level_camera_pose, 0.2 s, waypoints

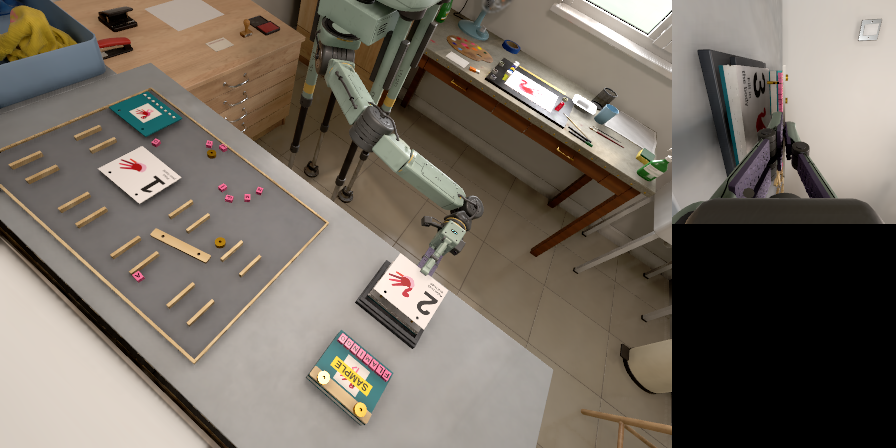R 422 688 373, -59 14 -79, -9 -99 -11, 1. Base. Camera 1554, 21 80 55, 97 -26 0
R605672343441514421491401489001 B500500500

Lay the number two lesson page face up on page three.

R606673343441514421492401488000
